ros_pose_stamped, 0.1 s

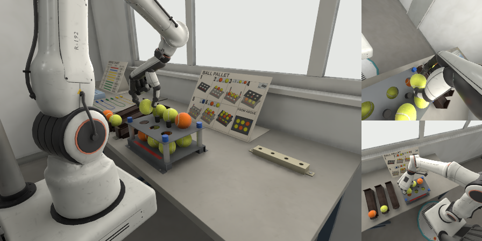R 433 217 194, 2 2 -100, -40 92 1, 31, tips 22 31 176, 22 102 178, 9 64 89, -14 61 80, -31 59 73. Base. Camera -85 -450 436, 69 63 -37, 66 -75 -4
pose: {position: {x: 0.4329, y: 0.2172, z: 0.1939}, orientation: {x: -0.204, y: 0.979, z: 0.008, w: 0.012}}
gripper: {position: 0.0309}
thumb: {thumb_x: 0.0219, thumb_y: 0.0311, thumb_z: 0.1761}
index: {index_x: 0.0218, index_y: 0.1021, index_z: 0.1775}
middle: {middle_x: 0.0093, middle_y: 0.0644, middle_z: 0.0885}
ring: {ring_x: -0.0145, ring_y: 0.0606, ring_z: 0.0795}
little: {little_x: -0.0309, little_y: 0.0591, little_z: 0.0726}
base: {forward: 0.0000, left: 0.0000, turn_left: 0.000}

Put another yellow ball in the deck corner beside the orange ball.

pose: {position: {x: 0.4200, y: 0.1654, z: 0.1966}, orientation: {x: -0.206, y: 0.979, z: 0.000, w: 0.003}}
gripper: {position: 0.0163}
thumb: {thumb_x: 0.0223, thumb_y: 0.0387, thumb_z: 0.1750}
index: {index_x: 0.0227, index_y: 0.0934, index_z: 0.1760}
middle: {middle_x: 0.0093, middle_y: 0.0638, middle_z: 0.0893}
ring: {ring_x: -0.0148, ring_y: 0.0606, ring_z: 0.0796}
little: {little_x: -0.0301, little_y: 0.0588, little_z: 0.0733}
